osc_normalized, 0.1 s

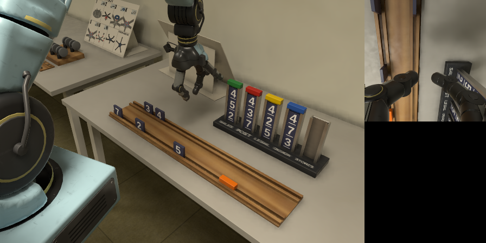R 718 -13 180, 10 -3 -99, 94 -32 11, 22, tips 0 -24 176, 30 121 160, 0 21 178, -30 122 160. Camera -118 -383 678, 74 36 -56, 43 -90 0

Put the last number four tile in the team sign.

[0.012, 0.124, -0.066, 0.000, 0.000, 0.000, 0.71, 0.000, 0.000, 0.000, 0.000, 0.000, 0.000, 0.000, 0.000, 0.000, 0.000, 0.000, 0.000]
